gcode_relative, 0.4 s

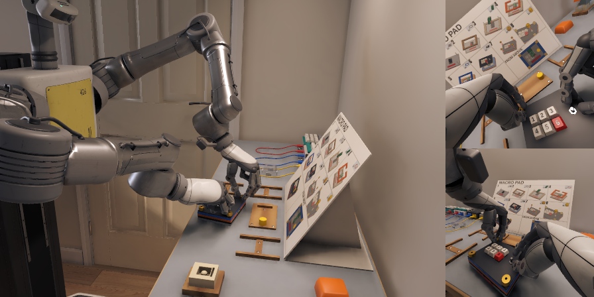R 553 -64 45, 16 58 -80, 97 7 24, 7, tips 17 39 133, 26 61 135, 7 61 135, -11 44 71. L 606 35 42, 0 0 -100, -100 8 0, 4, tips 17 -40 133, 25 -58 134, 5 -61 133, -11 -46 60. Base. Camera 708 -917 481, -16 94 -30, 98 18 2

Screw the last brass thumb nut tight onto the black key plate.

T1 G91 G1 X0.0 Y0.0 Z0.0 A0.0 B0.0 C0.0 S26.7
T1 M100 (thumb) 0.9 1.6 1.1
T2 G91 G1 X-0.4 Y1.1 Z0.4 A0.1 B0.0 C-13.6 S0.0
T2 M100 (thumb) -0.9 0.2 -0.1
T2 M100 (index) -0.3 0.9 -0.7
